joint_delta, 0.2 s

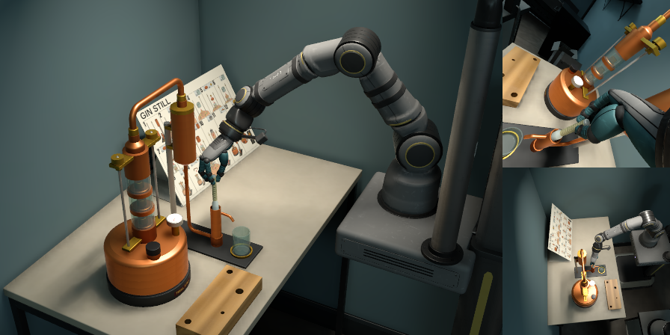R joints -22 29 -18 103 -113 -41 81, 514 158 953, 2 4 -100, 53 85 5, 3, tips 11 29 104, 18 44 105, 4 44 105. Torso joints 575. Base. Camera -213 1332 1841, 40 -75 -53, -88 -47 0

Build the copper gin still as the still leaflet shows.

R517534520508548520440497t501510497i499493498m500497498 B500500500
